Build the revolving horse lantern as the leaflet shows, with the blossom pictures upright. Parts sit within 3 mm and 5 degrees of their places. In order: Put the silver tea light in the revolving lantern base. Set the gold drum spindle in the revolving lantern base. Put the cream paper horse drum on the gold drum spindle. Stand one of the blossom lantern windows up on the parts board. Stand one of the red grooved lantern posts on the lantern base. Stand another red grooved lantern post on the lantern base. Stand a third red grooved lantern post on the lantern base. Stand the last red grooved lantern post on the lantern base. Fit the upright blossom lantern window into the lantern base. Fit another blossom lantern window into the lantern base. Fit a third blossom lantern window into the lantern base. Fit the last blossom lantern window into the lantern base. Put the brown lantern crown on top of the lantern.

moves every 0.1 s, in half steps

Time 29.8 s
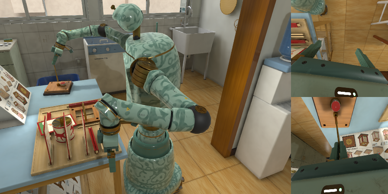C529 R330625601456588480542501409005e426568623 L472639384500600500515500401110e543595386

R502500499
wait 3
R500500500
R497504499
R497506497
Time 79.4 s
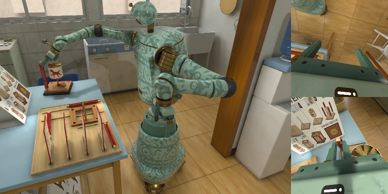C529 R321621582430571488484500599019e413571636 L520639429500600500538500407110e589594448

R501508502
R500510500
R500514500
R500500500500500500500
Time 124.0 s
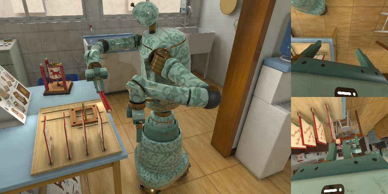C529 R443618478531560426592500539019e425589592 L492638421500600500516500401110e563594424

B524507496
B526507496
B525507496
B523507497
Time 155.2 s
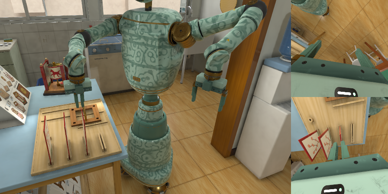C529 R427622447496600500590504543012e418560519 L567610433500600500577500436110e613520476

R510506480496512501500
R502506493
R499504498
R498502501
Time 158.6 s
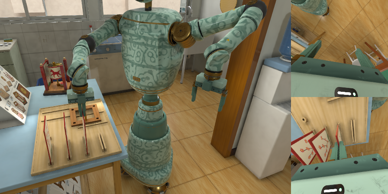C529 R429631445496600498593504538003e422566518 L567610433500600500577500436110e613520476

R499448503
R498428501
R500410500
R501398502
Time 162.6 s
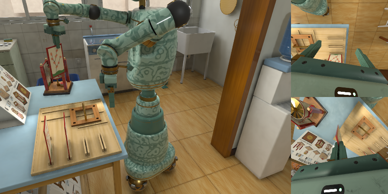C529 R371580544496600501594504466003e415535602 L465610442500600500514500401110e528520443

R488482542500490500500
R474466584501482497500
R465458608501478496500
R467462607501476496500
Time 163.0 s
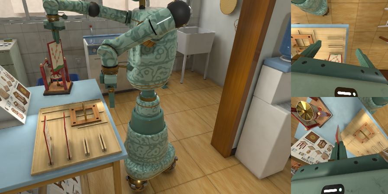C529 R366575557497600501597503476003e412532613 L465610442500600500514500401110e528520443

R468464603501476497500
R468470603501476497500
R467480607501476497500
R466494610501476497500
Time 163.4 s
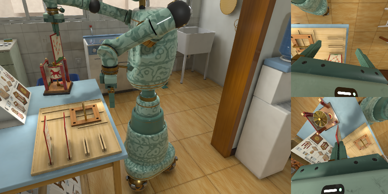C529 R358569579498600501600502494003e412528628 L465610442500600500514500401110e528520443

R465504608501476497500
R466508603501476497500
R470508591499480498500
R476508577500482500500
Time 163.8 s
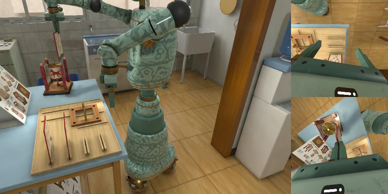C529 R351570600500600500599500510003e412528638 L465610442500600500514500401110e528520443

R483506558502486499500
R487506540502490499500
R494510521
R498516507
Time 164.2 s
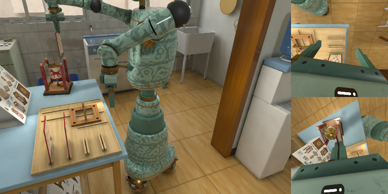C529 R348572609500600501598499518003e412529641 L465610442500600500514500401110e528520443

R501514502
R500508500
R502504499
hold
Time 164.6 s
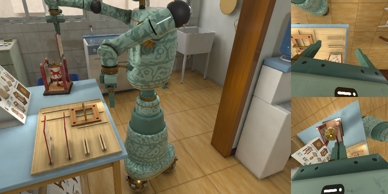C529 R348574610500600501598500518003e412530642 L465610442500600500514500401110e528520443

hold
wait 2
R499500498
R499504496
R499506496500502500500
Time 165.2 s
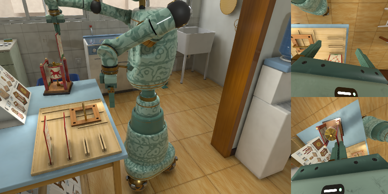C529 R348575609500600501598500518003e412531641 L465610442500600500514500401110e528520443

R499508498
R500510500
R501510502
R501508502
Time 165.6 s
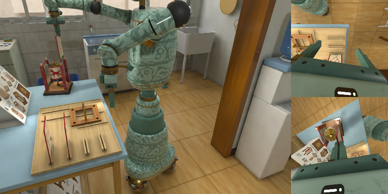C529 R347577609500600501599499517003e412532642 L465610442500600500514500401110e528520443

R502508499
R502510499
R500510500
R501508502
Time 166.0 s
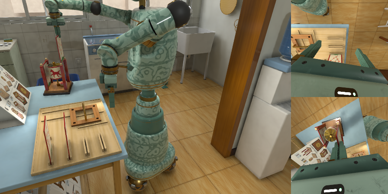C529 R347579609500600501599500517003e411533642 L465610442500600500514500401110e528520443

R501508502
R503510501
R502510499
R500508500
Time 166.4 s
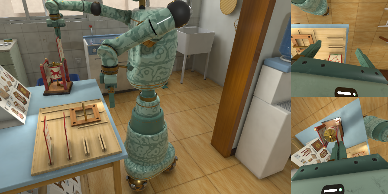C529 R348581609500600501599500517003e411534643 L465610442500600500514500401110e528520443

R500508500
R500508500
R502508499
R502506499
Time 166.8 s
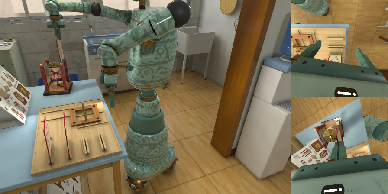C529 R347583609500600501599500517003e411535643 L465610442500600500514500401110e528520443

hold
R501500502
hold
hold
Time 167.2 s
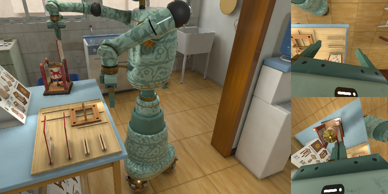C529 R347584609500600501599500517003e411535644 L465610442500600500514500401110e528520443

hold
R502526499
R500552500
R501574502
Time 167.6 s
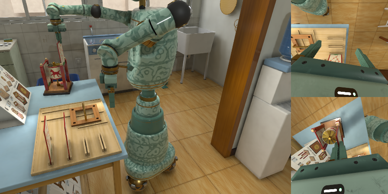C529 R347591609500600501599499517003e411538644 L465610442500600500514500401110e528520443

R501580502498500501500
R501586502
R501586502
R501586502
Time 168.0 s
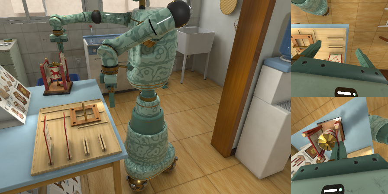C529 R347609609500600500599500517003e410548646 L465610442500600500514500401110e528520443

R501584502
R501574502498498501500
R501562502
R502546499
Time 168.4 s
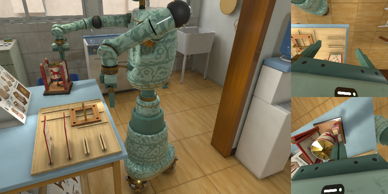C529 R347624610501600499598500518003e410557646 L465610442500600500514500401110e528520443

R502532499
R500522500
R501516502
hold
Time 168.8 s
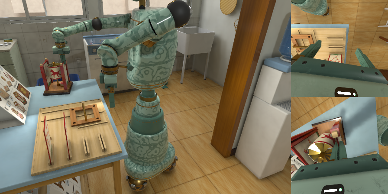C529 R347629610500600499598500518003e410560645 L465610442500600500514500401110e528520443

R503506501
hold
hold
R500500500500500500500
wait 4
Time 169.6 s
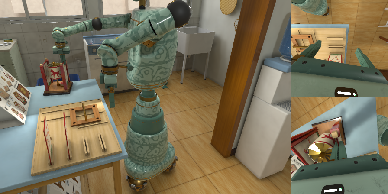C529 R347629610500600499598500518003e410560645 L465610442500600500514500401110e528520443

hold
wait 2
R500500500500500500510
R500500500500500500509
hold
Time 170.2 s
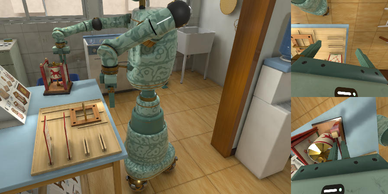C529 R347629610500600499598500518012e410561645 L465610442500600500514500401110e528520443

hold
hold
hold
R503470501
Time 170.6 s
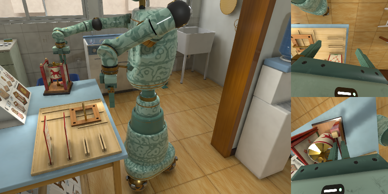C529 R347628610500600499598500518012e410561645 L465610442500600500514500401110e528520443

R503440501
R500424500
R502428499
R500454500499502498500
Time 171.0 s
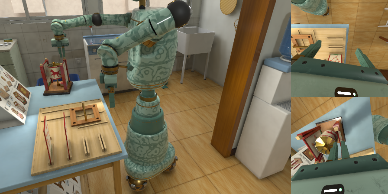C529 R347614610500600499598500518012e410553647 L465610442500600500514500401110e528520443

hold
hold
hold
B500501501
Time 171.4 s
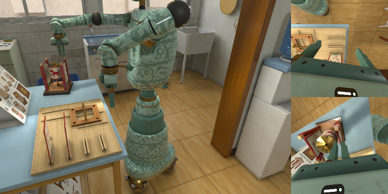C529 R347613610501600499599500517012e410552647 L465610442500600500514500401110e528520443

B502505508
R502498499 B504513521
B507522536
B510531550
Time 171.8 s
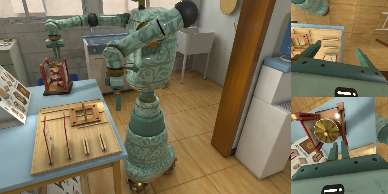C529 R344613591501600498597500524012e405552636 L473609433500600499522499402110e534520439

B512538561
B512543569
B513545573
B513546575
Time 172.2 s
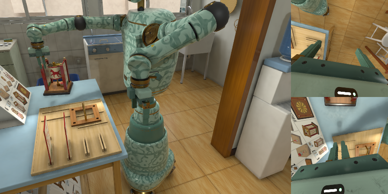C529 R341613539501600499590500543012e392552597 L500610410500600500541500409110e557520429

B513545572
B512541565
B510535556
B508527544
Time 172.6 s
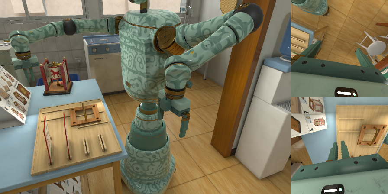C529 R348613492501600500581499559012e387552557 L527610394500600500557500418110e582520423

B506518529
R497500505500500500500 B503508513
hold
hold
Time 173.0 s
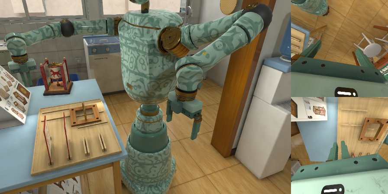C529 R350613484501600500579499562012e388552546 L533610392500600500560500420110e588520423

hold
hold
hold
hold
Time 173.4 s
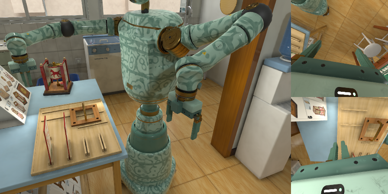C529 R350613484501600500579499562012e388552546 L533610392500600500559500420110e588520423

hold
hold
hold
R519498475497504499514
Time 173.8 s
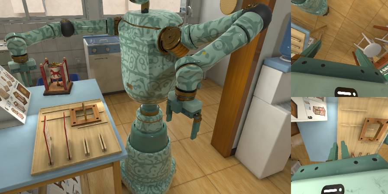C529 R350613484501600500579499561012e388552546 L533610392500600500559500420110e588520423

R539498450493508498500
R558498425489510499500
R566498412487512500500
R572502404487512498500
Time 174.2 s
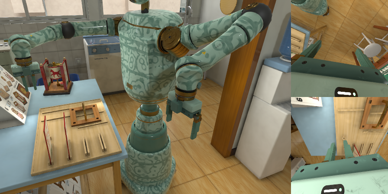C529 R363613467502600492584503555026e389553540 L533610392500600500559500420110e588520423

R572508404488512495500
R570512404488514495500
R571514406486514496500
R571520406486512496500
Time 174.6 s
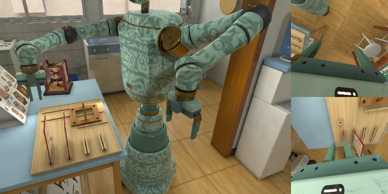C529 R378616448504599483589504546026e395557528 L533610392500600500559500420110e588520423

R568522409486512496500
R559522420489512497500
R548520434491510497500
R537516451493506498500
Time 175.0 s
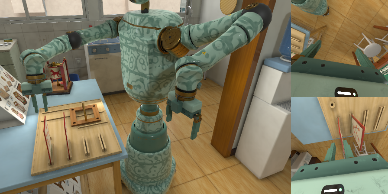C529 R390620432506597476592504539026e404561516 L533610392500600500559500420110e588520423

R526512464494504500500
R513508481496502499500
R505508494
hold
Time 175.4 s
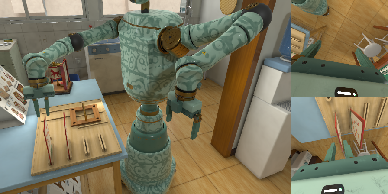C529 R393622428506596474593504538026e408563513 L533610392500600500559500420110e588520423

R501502502
R498500501
hold
R500500500
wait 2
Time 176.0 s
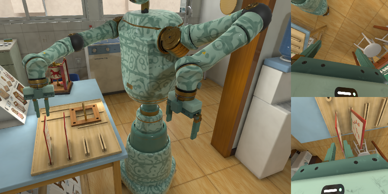C529 R392623428506596474593505538026e408563513 L533610392500600500559500420110e588520423

hold
R500504506
R499512511500502500500
R499520509
R499526504
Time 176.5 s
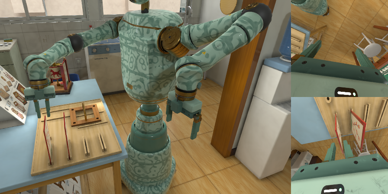C529 R392625429506596474593505537026e407565514 L533610392500600500559500420110e588520423

R498534501
R498538501
R498534501
R500526500
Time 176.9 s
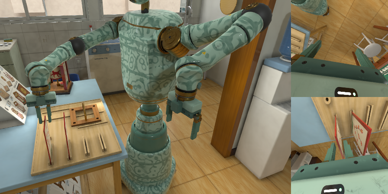C529 R392632430506596474593504537026e409569513 L533610392500600500559500420110e588520423

R500512500
R501504502
hold
hold
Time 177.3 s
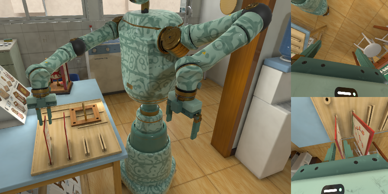C529 R392634430506596474593504537026e410570513 L533610392500600500559500420110e588520423

R500498500500500500474
hold
hold
hold
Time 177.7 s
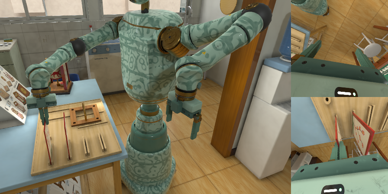C529 R392634429505596474593505537003e410569512 L533610392500600500559500420110e588520423

hold
hold
R501486502
R501472502
R499458504
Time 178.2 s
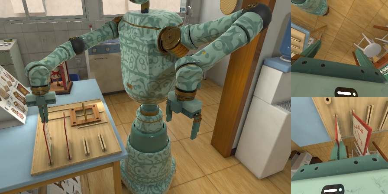C529 R392631430506596474593505537003e409568513 L533610392500600500559500420110e588520423

R499452509500502500500
R490448535501510497500
R483448564503518497500
R475448592503524497500
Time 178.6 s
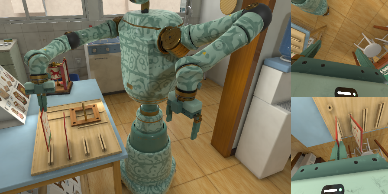C529 R389620438504597475596504528003e400563522 L533610392500600500559500420110e588520423

R471450606505526496500
R469452613505528496500
R469450613505530496500
R469452613505530496500
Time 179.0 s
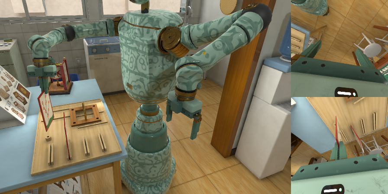C529 R382610461500597477600502508003e388558544 L533610392500600500559500420110e588520423

R469452613505530496500
R469452613505530496500
R469452613504530499500
R469454613504530499500
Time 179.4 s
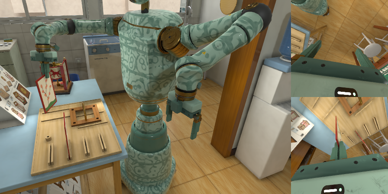C529 R375600485496598479599501486003e385553566 L533610392500600500559500420110e588520423

R469454613503530497500
R469456615503530497500
R467456615504532499500
R467458615504532499500
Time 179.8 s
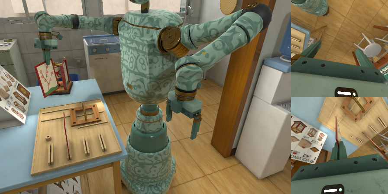C529 R368590508493598482594500465003e387549586 L533610392500600500559500420110e588520423

R467458613502530499500
R467460613502530499500
R467460615502532499500
R467462615502532499500
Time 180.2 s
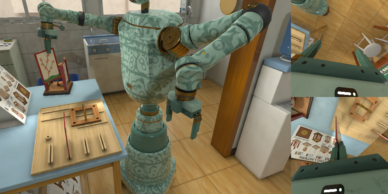C529 R361582532490598485584500445003e394546604 L533610392500600500559500420110e588520423

R467462615503532501500
R466464616503532501500
R466464618500532500500
R466466618500532500500
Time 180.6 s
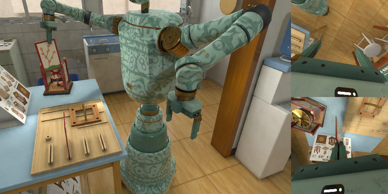C529 R354575556486598487569500428003e402546616 L533610392500600500559500420110e588520423

R466468618501532502500
R464474618501532502500
R465482620499532503500
R465492620499532503500
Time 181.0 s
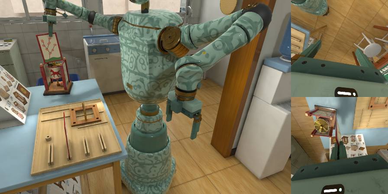C529 R347570580482598490551500414003e409547624 L533610392500600500559500420110e588520423

R465498622499532504500
R465504622499534504500
R467506620499532503500
R469508608499528503500
